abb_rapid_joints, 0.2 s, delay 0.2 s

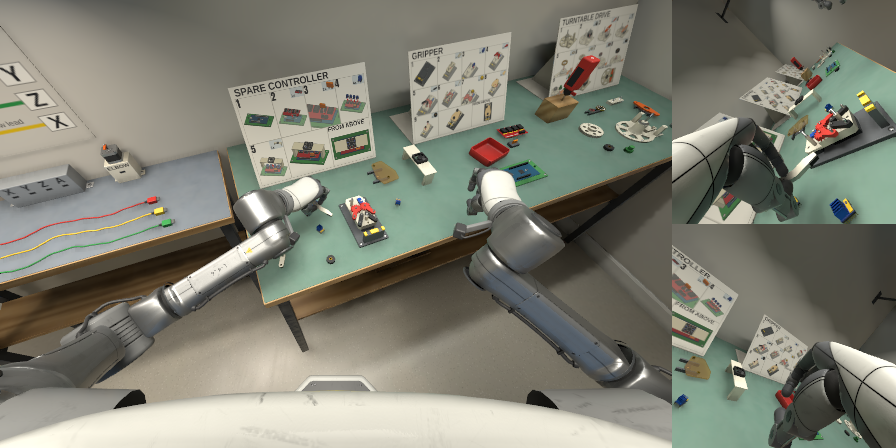R joints 2 45 -29 134 -18 -70 63, 546 -312 1043, 49 -9 -87, 85 -15 50, 6, tips 17 35 122, 19 67 123, 6 47 80, -11 43 71. L joints 21 29 -47 110 10 -45 19, 614 52 925, 38 -14 -92, -66 66 -37, 0, tips 18 -39 122, 19 -61 123, 7 -48 69, -11 -46 61. Torso joints 843. Base. Head 0 55. Camera 126 -1 1531, 57 0 -82, 0 -100 0
T_ROB_R: MoveAbsJ [1.6,44.9,-29.3,133.9,-17.9,-70.1,63.1], vmax, fine, tool0;
T_ROB_R: g_MoveTo 6.0;
T_ROB_R: Set_thumb [17.1,34.9,122.0];
T_ROB_R: Set_index [18.5,67.3,123.2];
T_ROB_R: Set_middle [6.3,46.9,79.9];
T_ROB_R: Set_ring [-10.7,43.5,71.0];
T_ROB_L: MoveAbsJ [20.7,28.9,-46.6,109.7,9.6,-45.1,19.0], vmax, fine, tool0;
T_ROB_L: g_MoveTo 0.0;
T_ROB_L: Set_thumb [17.9,-39.4,121.8];
T_ROB_L: Set_index [19.3,-61.1,123.2];
T_ROB_L: Set_middle [7.3,-48.0,68.8];
T_ROB_L: Set_ring [-10.7,-45.7,61.4];
Set_torso [843.4];
Set_base [0.0,0.0,0.0];
Set_head [0.0,55.0];

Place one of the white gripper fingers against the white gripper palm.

T_ROB_R: MoveAbsJ [1.5,44.9,-29.3,133.9,-17.9,-70.0,63.1], vmax, fine, tool0;
T_ROB_R: g_MoveTo 5.6;
T_ROB_R: Set_thumb [17.4,35.2,122.0];
T_ROB_R: Set_index [18.4,67.2,123.1];
T_ROB_R: Set_middle [6.2,47.0,80.2];
T_ROB_R: Set_ring [-10.7,43.4,70.7];
T_ROB_L: MoveAbsJ [40.7,29.8,-61.9,106.3,35.7,-46.2,7.1], vmax, fine, tool0;
T_ROB_L: g_MoveTo 0.6;
T_ROB_L: Set_thumb [17.7,-43.7,120.6];
T_ROB_L: Set_index [19.9,-55.6,120.7];
T_ROB_L: Set_middle [7.3,-48.0,68.7];
T_ROB_L: Set_ring [-10.7,-45.7,61.3];
Set_base [-0.1,0.2,0.0];
Set_head [0.2,55.0];
